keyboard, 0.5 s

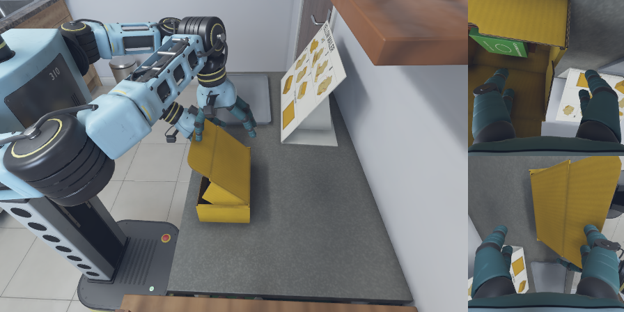R -35 406 479, 13 99 -1, -99 13 9, 112, tips 19 -66 131, 19 65 131, -19 67 131, -19 -66 131. L -65 515 561, 76 64 -5, -3 11 99, 112, tips 18 66 130, 19 -64 131, -19 -63 132, -19 65 131. Base. Camera 1494, -3 72 69, 100 4 0

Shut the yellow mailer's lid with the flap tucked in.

R> index 0 1 0 middle 0 -1 0 L> a11 r8 w1 x1 middle 0 -2 -1
